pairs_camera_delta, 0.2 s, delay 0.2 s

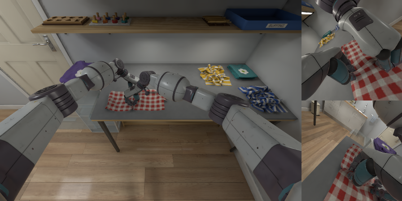R -133 20 878, 0 66 75, -100 -2 1, 0, tips 26 51 149, 30 70 152, 10 60 154. L -117 -67 954, 1 67 74, -100 0 1, 0, tips 22 -44 154, 31 -63 155, 6 -64 153. Base. Head 0 49. Camera 1494, 0 -66 -75

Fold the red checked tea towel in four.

R: position x=+0 y=-1 z=-3 rotation rx=-0.3 ry=+0.1 rz=-0.1 thumb thumb_x=+0 thumb_y=+26 thumb_z=-12 index index_x=-1 index_y=-14 index_z=-6 middle middle_x=-4 middle_y=-12 middle_z=-7 | L: position x=+0 y=-2 z=-1 rotation rx=-0.1 ry=+0.0 rz=+0.0 thumb thumb_x=+5 thumb_y=-42 thumb_z=-19 index index_x=-3 index_y=+28 index_z=-13 middle middle_x=+1 middle_y=+10 middle_z=-6 | base forward=+0 left=+0 turn_left=+0.0 | head pan=-0.1 tilt=+0.0
